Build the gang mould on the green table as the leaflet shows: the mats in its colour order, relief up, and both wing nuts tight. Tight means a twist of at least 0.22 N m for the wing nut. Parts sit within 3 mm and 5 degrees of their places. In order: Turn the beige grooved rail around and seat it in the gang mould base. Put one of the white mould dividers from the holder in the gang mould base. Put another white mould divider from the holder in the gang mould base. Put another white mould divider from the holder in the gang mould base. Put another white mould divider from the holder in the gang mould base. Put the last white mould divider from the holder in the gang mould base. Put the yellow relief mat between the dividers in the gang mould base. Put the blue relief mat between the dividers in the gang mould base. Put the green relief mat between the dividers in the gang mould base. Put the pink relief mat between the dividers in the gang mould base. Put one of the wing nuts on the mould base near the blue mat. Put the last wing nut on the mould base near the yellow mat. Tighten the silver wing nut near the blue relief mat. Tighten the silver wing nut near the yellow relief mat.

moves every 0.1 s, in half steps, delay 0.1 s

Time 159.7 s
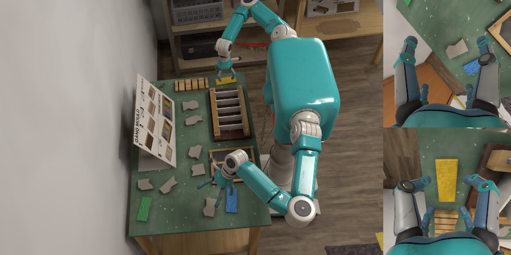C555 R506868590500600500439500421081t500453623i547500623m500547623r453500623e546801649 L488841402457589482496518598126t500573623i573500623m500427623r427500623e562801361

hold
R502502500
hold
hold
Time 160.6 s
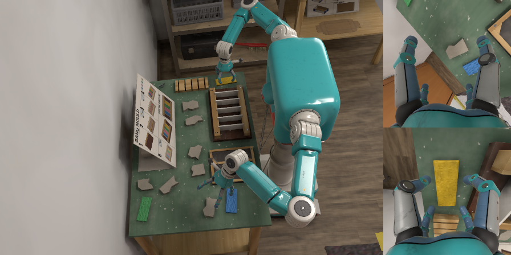C555 R507873591499600499439499421081t500453623i547500623m500547623r453500623e547804649 L488841402457589482496518598126t500573623i573500623m500427623r427500623e562801361

R502526500
R500522500
R502512500
hold
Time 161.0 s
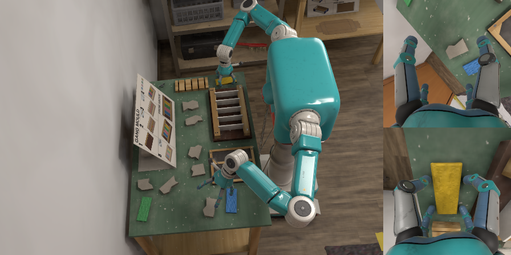C555 R507879591499600499439499421081t500453623i547500623m500547623r453500623e546807648 L488841402457589482496518598126t500573623i573500623m500427623r427500623e562801361

R502498500
Rt500504500i496500500m500495500r504500500
Rt500512500i488500500m500488500r512500500
Rt500512500i488500500m500488500
Rt500501500i494500500m500494500r511500500
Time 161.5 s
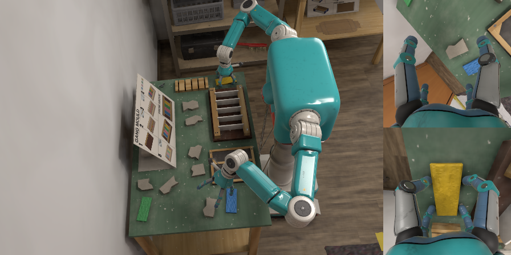C555 R507879591499600500439499421069t500459624i541500623m500541623r457500623e547807648 L488841402457589482496518598126t500573623i573500623m500427623r427500623e562801361

Rt500502499r503500499
Rt500507498i490500498m500490498r508500498
Rt500511497i486500497m500486497r512500497
Rt500510498
Rr511500498
R500498500
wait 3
R500476500
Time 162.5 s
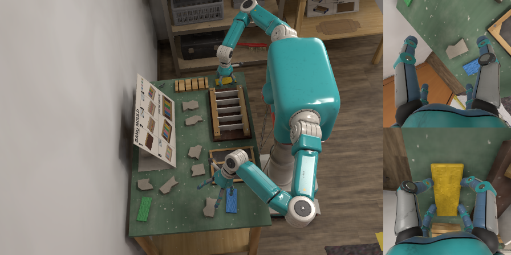C555 R507879591499600500439499421067t500460623i540500623m500540623r460500623e546807648 L488841402457589482496518598126t500573623i573500623m500427623r427500623e562801361

R500454500
R500440502
R502434500
R502432498500498500500
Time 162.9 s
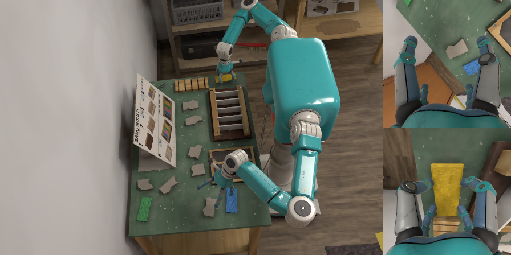C555 R507869591499600499439499421067t500460623i540500623m500540623r460500623e547800650 L488841402457589482496518598126t500573623i573500623m500427623r427500623e562801361

R501434490500494504500
R500446464501486512500
R503458433500476520500e460500480
R501472405500464522500
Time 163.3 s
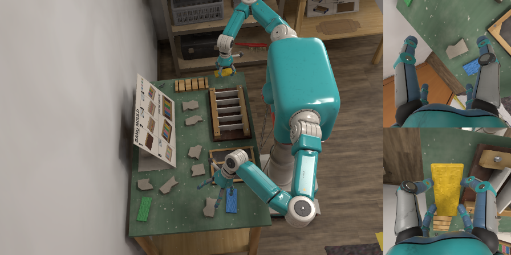C555 R507856583491600499448494415067t500460623i540500623m500540623r460500623e543797648 L488841402457589482496518598126t500573623i573500623m500427623r427500623e562801361

R502484389502458518500
R500498389504458500500m501487498
R497510402506464481500m501487498
R498516424506472477500m501487498
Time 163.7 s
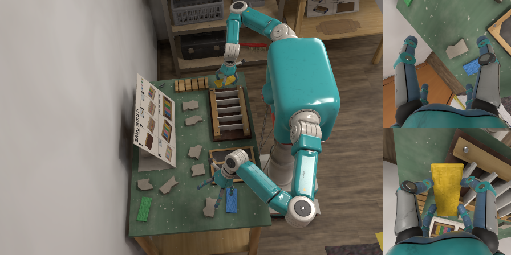C555 R506855562488599498473495404067t500460623i540500623m500540623r460500623e522806632 L488841402457589482496518598126t500573623i573500623m500427623r427500623e562801361

R500516448502480484500m502487498
R503518473501488490500i487499498m502487498r511499499
R503520488i487499498m502487498r511499499
R502514496i487499497m502487497r511499498
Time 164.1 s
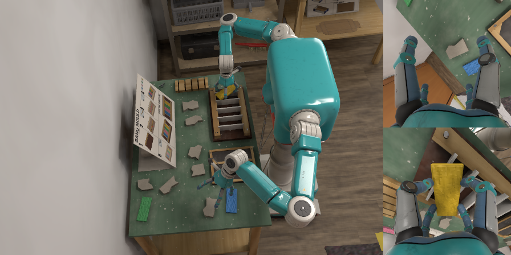C555 R507860553500600500485500401067t500460623i540500623m500540623r459500623e517810624 L488841402457589482496518598126t500573623i573500623m500427623r427500623e562801361

R500506498i487499497m502487497r511499498
Ri487499497m502487497r511499498
R502500502i487499498m502488498r511499498
Ri487499498m502488498r511499498
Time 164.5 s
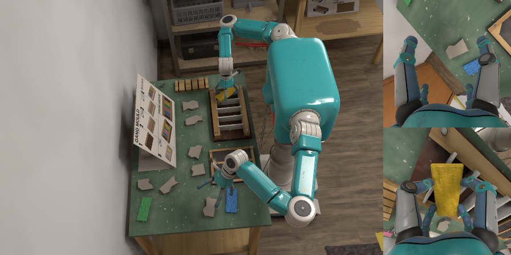C555 R506862552499600500485499401066t500460623i540500623m500540623r459500623e517811624 L488841402457589482496518598126t500573623i573500623m500427623r427500623e562801361

Ri487499498m502488498r511499498
Ri487499497m502487497r511499498
Ri487499497m502487497r511499498
Ri487499497m502487497r511499498
R502502500500498500500i487499498m502488498r511499498
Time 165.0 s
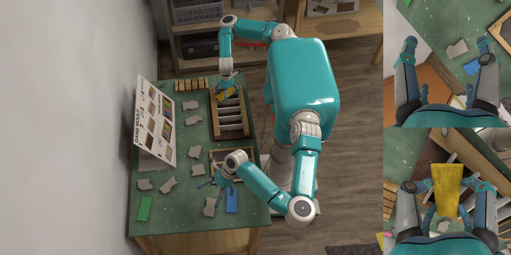C555 R506862552499600500485499401066t500460623i540500623m500540623r459500623e517811624 L488841402457589482496518598126t500573623i573500623m500427623r427500623e562801361

R502506500i487499498m502488498r511499498
R502508500498498498500i487499498m502488498r511499498
R502506500t500507499i490499498m502491498r508499499
R502502500t500502500i497500500m501497500r503500500
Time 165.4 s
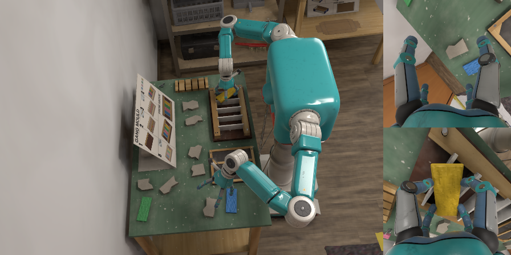C555 R507864552500600499487499401067t500460623i540500623m500540623r459500623e517812624 L488841402457589482496518598126t500573623i573500623m500427623r427500623e562801361

Rt500499500i501500500m500501500r499500500
R502498498t500498500i502500500m500502500r498500500
Rt500497500i503500500m500503500r497500500
Rt500496500i504500500m500504500r496500500
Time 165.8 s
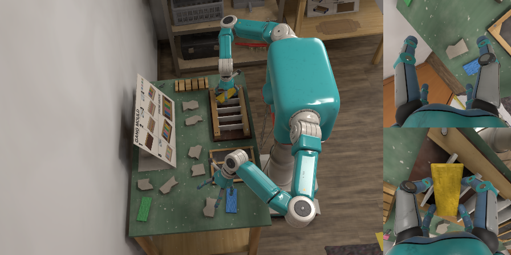C555 R507864552500600499487499401072t500457623i542500623m500542623r457500623e517812624 L488841402457589482496518598126t500573623i573500623m500427623r427500623e562801361

Rt500487500i513500500m500513500r487500500
Rt500489500i511500500r489500500
Rt500493500m500508500
Rr498500500
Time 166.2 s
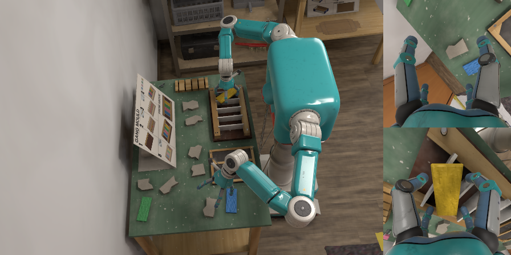C555 R507864552500600499487499401094t500446623i553500623m500554623r446500623e517812624 L488841402457589482496518598126t500573623i573500623m500427623r427500623e562801361

Ri501500500
hold
R502496500t500497500i503500500m500503500r497500500
R502488502t500488500i511500500m500512500r488500500
R502480502t500485500i515500500m500515500r485500500
R500480500500504502500
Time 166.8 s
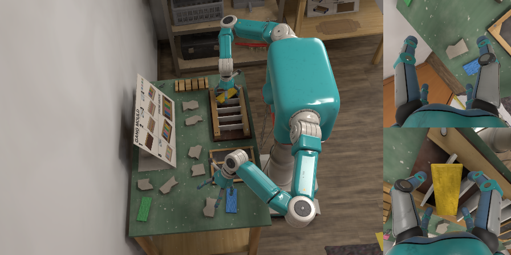C555 R507863552500600499487499401109t500439624i561500623m500561624r439500624e517811624 L488841402457589482496518598126t500573623i573500623m500427623r427500623e562801361

R500486500500510500500
R500490500500520500500
R500494500500528500500
R502496500502534500500
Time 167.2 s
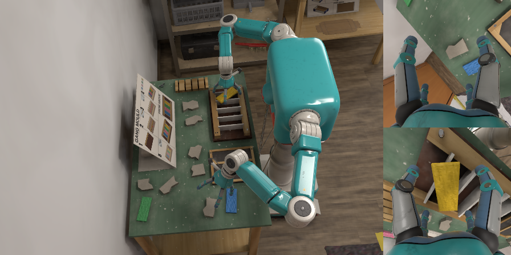C555 R507860552500600499476498403126t500430623i570500623m500570623r430500624e517810624 L488841402457589482496518598126t500573623i573500623m500427623r427500623e562801361

R502496500502538500500
R500496500500538500500
R500498500500538500500
R500498500500540500500
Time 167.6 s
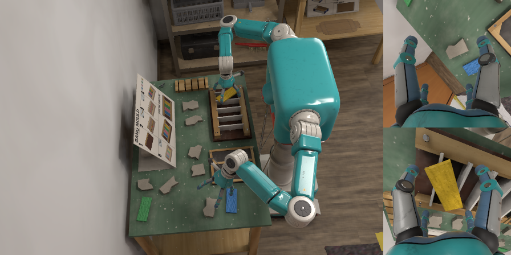C555 R507860552500600499450499413126t500430623i570500623m500570623r430500624e517811624 L488841402457589482496518598126t500573623i573500623m500427623r427500623e562801361

R502498500500538500500
R502498500502536500500
R502496500502534500500
R500496500500526500500
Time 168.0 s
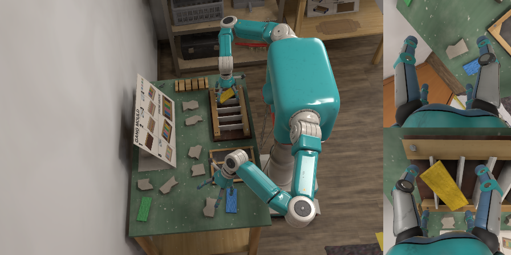C555 R507860552500600500428500431126t500430623i570500623m500570623r430500624e517813623 L488841402457589482496518598126t500573623i573500623m500427623r427500623e562801361

R502498500500518500500
R502500500500510500500
R502500500500504500500
hold
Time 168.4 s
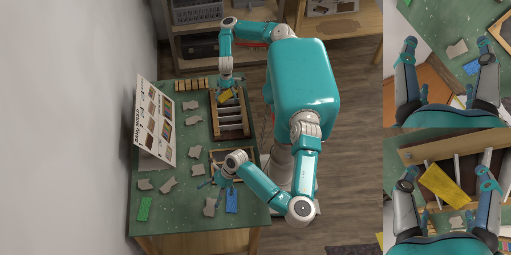C555 R507860552500600500420500440126t500430623i570500623m500570623r430500624e517813623 L488841402457589482496518598126t500573623i573500623m500427623r427500623e562801361

R500500500
hold
hold
hold
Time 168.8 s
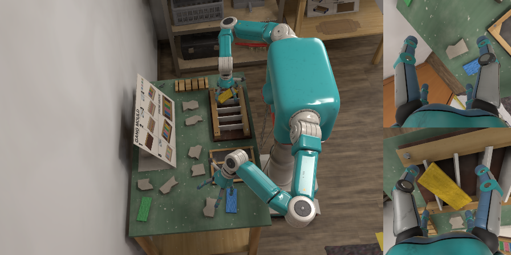C555 R506860552500600500420500440126t500430623i570500623m500570623r430500624e517813623 L488841402457589482496518598126t500573623i573500623m500427623r427500623e562801361

R502506500
R502514500
R502518500
R502514500
R502506500
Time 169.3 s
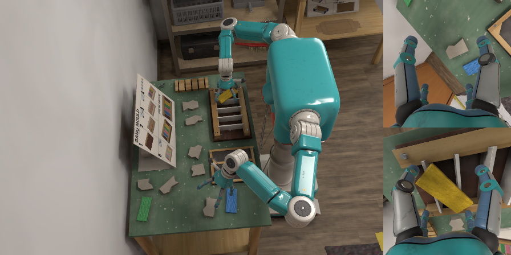C555 R507864552500600500420500440126t500430623i570500623m500570623r430500624e518816623 L488841402457589482496518598126t500573623i573500623m500427623r427500623e562801361

hold
R500498500
Rt500509500i491500500m500492500r508500500
Rt500513500i488500500m500488500r511500500
Rt500511500i488500500m500489500r510500500
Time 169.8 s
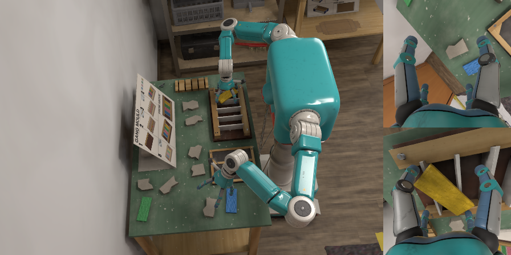C555 R506865552500600500420500440117t500435624i565500623m500565624r435500624e518816623 L488841402457589482496518598126t500573623i573500623m500427623r427500623e562801361

Rt500501501i500500501m500498501r499500500
Rt500501502i497500502m500491503r502500502
hold
Rt500505501i493500501m500489502r507500501
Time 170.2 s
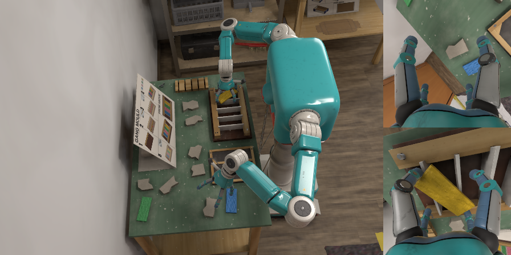C555 R506864552500600500420500440114t500436624i559500625m500564624r439500625e518816623 L488841402457589482496518598126t500573623i573500623m500427623r427500623e562801361

Rt500507500i495500500m500491501
hold
hold
Rt500506501
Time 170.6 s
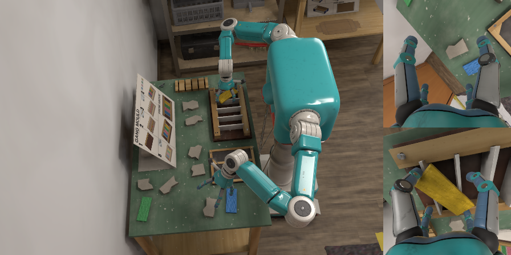C555 R507865552500600500420500440113t500437623i553500625m500563624r445500625e518816623 L488841402457589482496518598126t500573623i573500623m500427623r427500623e562801361

hold
R500496500498504502500
R498492500499512506500
R496488500499524512500
R492484499498534516500
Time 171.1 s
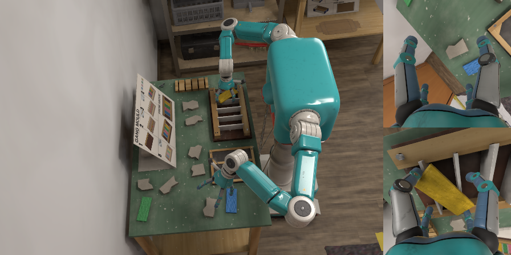C555 R506864552495600500415496448113t500436623i553500625m500563623r445500625e518816623 L488841402457589482496518598126t500573623i573500623m500427623r427500623e562801361

R488482499494542521500
R488478501493548523500
R488478501492546521500
R490482499492540519500
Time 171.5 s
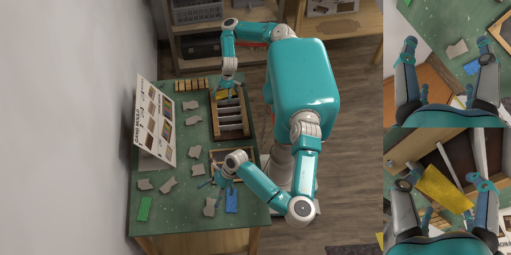C555 R503860552480598499404480479113t500436623i553500625m500563623r445500625e519816624 L488841402457589482496518598126t500573623i573500623m500427623r427500623e562801361

R494488499492530515500
R496496500493520509500
R498500500496512504500
hold
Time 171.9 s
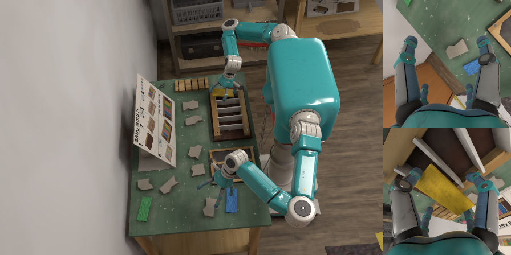C555 R501859552472596498404472496113t500436623i553500625m500563623r445500625e520818624 L488841402457589482496518598126t500573623i573500623m500427623r427500623e562801361

R500500500
hold
R502500500
hold
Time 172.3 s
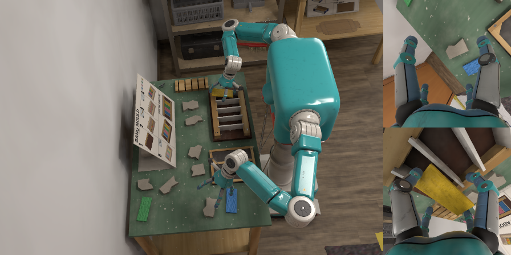C555 R501859552472596499404472497113t500436623i553500625m500563623r445500625e520818624 L488841402457589482496518598126t500573623i573500623m500427623r427500623e562801361

R502498500
hold
hold
R502498500500500502500
R502500502
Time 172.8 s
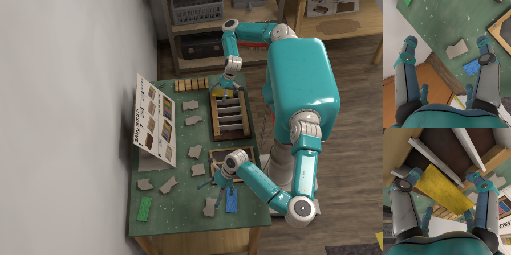C555 R501859552471596499404471496113t500436623i553500625m500563623r445500625e520819624 L488841402457589482496518598126t500573623i573500623m500427623r427500623e562801361

R502502502
R500502502
R500502500
R502502498
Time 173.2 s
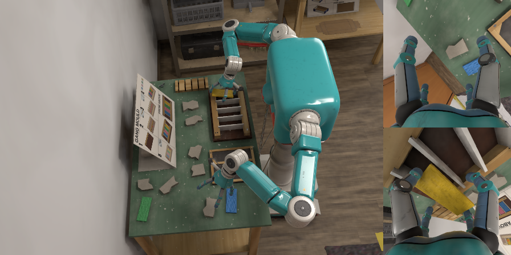C555 R501860552471596499404471496113t500436623i553500625m500563623r445500625e520819624 L488841402457589482496518598126t500573623i573500623m500427623r427500623e562801361

R502500500
R502500502
R500502502
R500504500
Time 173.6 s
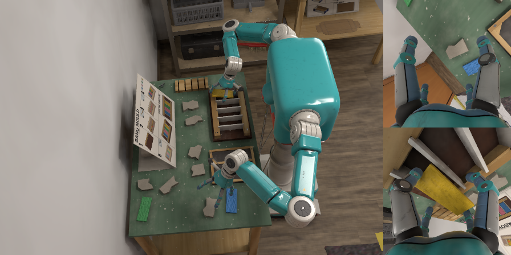C555 R501861552471596499404471496113t500436623i553500625m500563623r445500625e521820624 L488841402457589482496518598126t500573623i573500623m500427623r427500623e562801361

R502504500
R502506500
R502508500
R502508500
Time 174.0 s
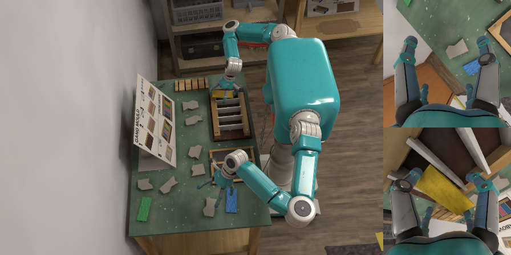C555 R501863552471596499404471496113t500436623i553500625m500563623r445500625e521821624 L488841402457589482496518598126t500573623i573500623m500427623r427500623e562801361

R502508500
R502508500
R502506500
R500506500
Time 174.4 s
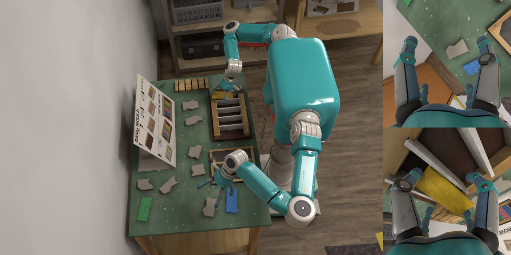C555 R501866552471596499404471496113t500436623i553500625m500563623r445500625e522822625 L488841402457589482496518598126t500573623i573500623m500427623r427500623e562801361

R500508500
R502508500
R502506500
R502506500e500498504
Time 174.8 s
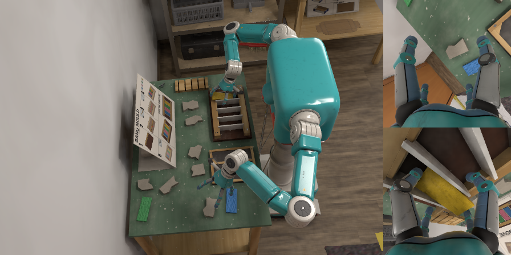C555 R501868552471596499404471496113t500436623i553500625m500563623r445500625e522823625 L488841402457589482496518598126t500573623i573500623m500427623r427500623e562801361

R502508500
R500508500
R500506500498500500500
hold
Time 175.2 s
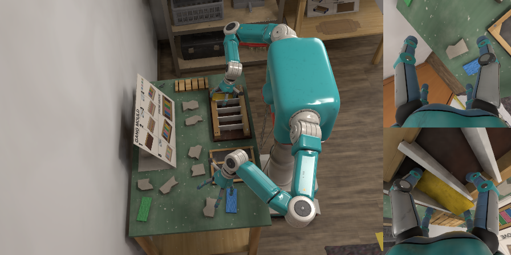C555 R501870552471596498404471497113t500436623i553500625m500563623r445500625e523823625 L488841402457589482496518598126t500573623i573500623m500427623r427500623e562801361

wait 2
Rt500503501m500496501
Rt500501500m500500501
Rt500499500i502500500m500502500r498500500
Rt500497500i503500500m500502500r497500500
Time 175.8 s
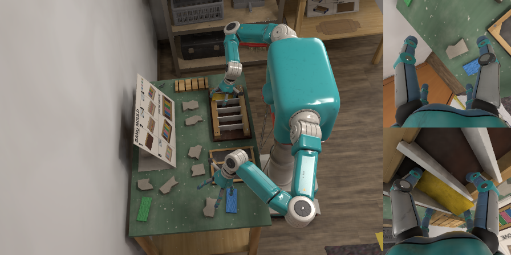C555 R501870552471596498404471497115t500436623i553500625m500564624r445500625e523823625 L488841402457589482496518598126t500573623i573500623m500427623r427500623e562801361

Rt500496500i505500500m500503500r495500500
R502498500t500495500i510500500m500506500r492500500
Rt500497500i511500499m500503500r492500499
Rt500499500m500500499r493500499
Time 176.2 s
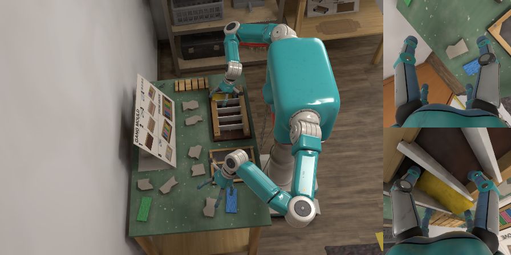C555 R501870552471596498404471497125t500431623i561500625m500569624r439500625e523823625 L488841402457589482496518598126t500573623i573500623m500427623r427500623e562801361

Ri505500499m500498500r495500499
Ri503500499r497500499
R502496500502500498500t500501499r498500499
R502494500501500492500
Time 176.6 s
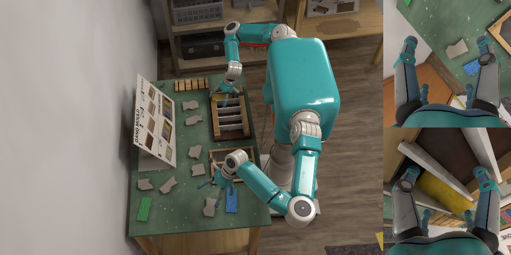C555 R501870552472596498404472497124t500431623i567500624m500568623r433500624e523823625 L488841402457589482496518598126t500573623i573500623m500427623r427500623e562801361

R500490500500500484500
R500486500501502476500t500500501
R502482498501502472500
R504482498501502474500
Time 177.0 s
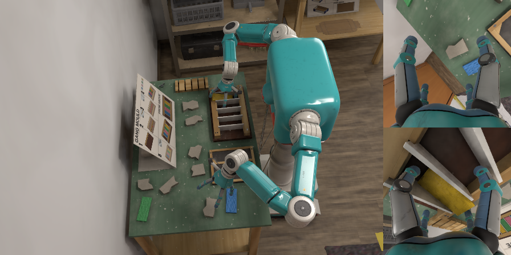C555 R502867552488599499401488497123t500432623i568500624m500568623r432500624e520821623 L488841402457589482496518598126t500573623i573500623m500427623r427500623e562801361

R508488499502500478500
R516494500502500482500
R522498502500500486500
R525498503501500492500
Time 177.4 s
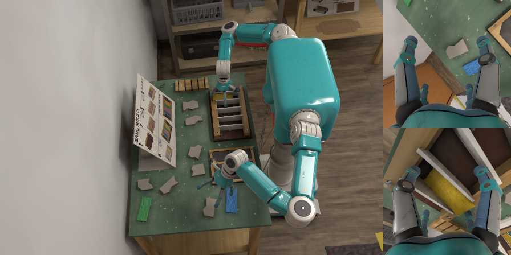C555 R504866552501600500400501497123t500432624i568500624m500568623r432500624e519821622 L488841402457589482496518598126t500573623i573500623m500427623r427500623e562801361

R525498503502500496500
R524498501500500496500
R518498500
hold
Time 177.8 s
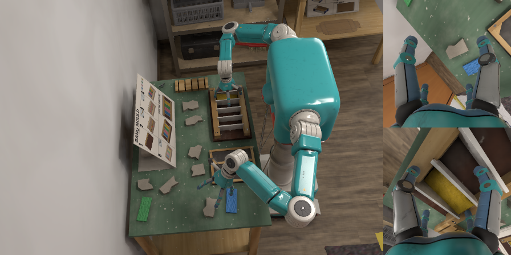C555 R509866553505600500400505497123t500432624i568500624m500568623r432500624e520821623 L488841402457589482496518598126t500573623i573500623m500427623r427500623e562801361

hold
R502498500
hold
R502488500 L508504501501502494500t500497501i495500502m500505502r505500502
R500470502 L523514504502506486500t500486504i479500505m500521505r521500505
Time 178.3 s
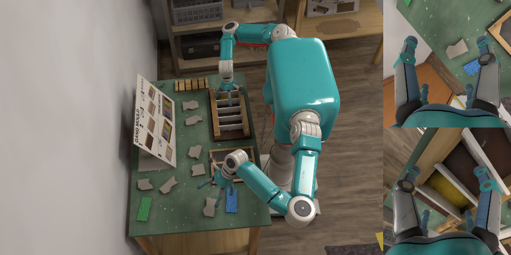C555 R510866553505600500400505497123t500432624i568500624m500568623r432500624e520821623 L488842402459589483497517598126t500572623i572500623m500428623r428500623e562801361

R497456510502500502500e489458509 L537528506505512473500t500495501i493500502m500507502r507500502
R493450525503500506500e494438523 L551542508510518461500t500486503i478500503m500522503r522500503
R485456548503500512500e515438541 L555546508513518456500t500502499i502500499m500498499r498500499
R478464575506500517500e541452562 L551542508513516458500t500507497i511500496m500489496r489500496
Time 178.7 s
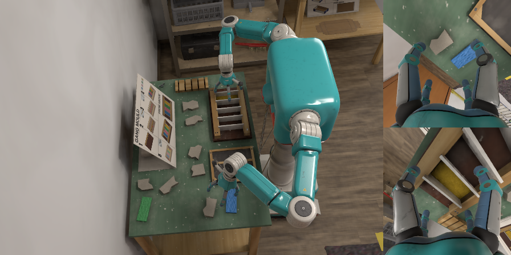C555 R508857558501600502400501497123t500432624i568500624m500568623r432500624e520810628 L498851404481598493512510599101t500560627i554500628m500446628r446500628e563802361

R472470594508500521500e558454568 L539538508510514467500
R467472602509500525500 L525534505508510479500
R465470605509500527500 L514530502505506487500
R468470606509500527500e591458562 L508530501
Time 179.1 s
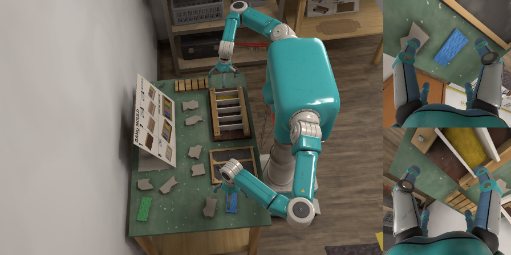C555 R499849583480598509402480497123t500432624i568500624m500568623r432500624e535799643 L505860405500600500521500598126t500570623i569500623m500431623r431500623e563805362

R468470606509500525500e595456554 L504528502502500498500
R467472604509500525500e591444540 L502528500
R470474596509500523500 L502524500500500500500
R475476581506500521500 L502512500
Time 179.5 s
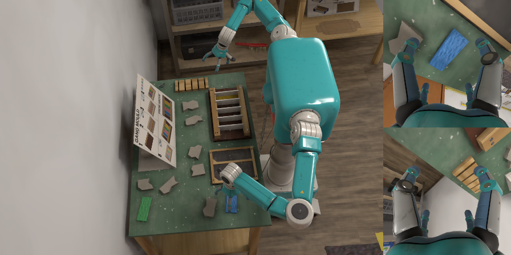C555 R493844602465593514406465495123t500432624i568500624m500568623r432500624e555788652 L505866405500600500521500598126t500570623i569500623m500431623r431500623e563809362

R479480563506500517500 L500502500
R485486546503500512500 L500502500
R491492527503500506500
hold
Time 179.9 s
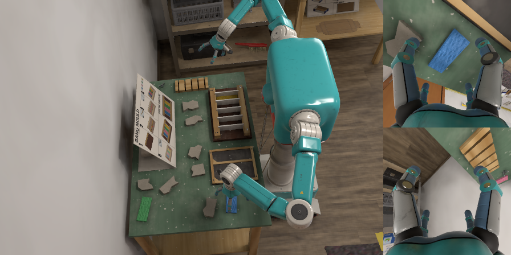C555 R489841613456588517410457494123t500432624i568500624m500568623r432500624e563782654 L505866405500600500521500598126t500570623i569500623m500431623r431500623e563810362

hold
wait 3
L500496502
L500494504
hold
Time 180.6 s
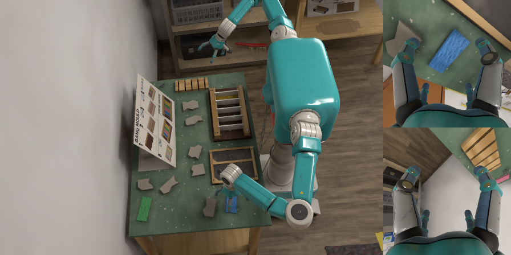C555 R489841613456588517410457494123t500432624i568500624m500568623r432500624e563782654 L505866406500600500521500598126t500570623i569500623m500431623r431500623e563810362

hold
L500500500
L498514502
L498528502498502500500
